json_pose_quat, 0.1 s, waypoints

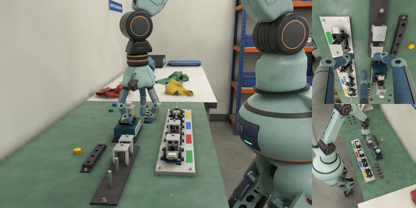R 408 36 122, -3 -5 -100, 71 -70 2, 54, tips 0 -35 147, 30 17 147, -30 17 147. Base. Camera 471 773 364, -14 -95 -27, -99 15 -2
{"arm": {"position": [0.408, 0.036, 0.122], "rotation": [0.020, 0.923, 0.385, -0.023], "gripper": 0.054, "thumb": [0.000, -0.035, 0.147], "index": [0.030, 0.017, 0.147], "middle": [-0.030, 0.017, 0.147]}, "base": [0.000, 0.000, 0.000]}

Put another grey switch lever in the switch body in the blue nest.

{"arm": {"position": [0.459, 0.076, 0.098], "rotation": [0.012, 0.924, 0.382, -0.017], "index": [0.031, 0.017, 0.147], "middle": [-0.030, 0.018, 0.147]}}
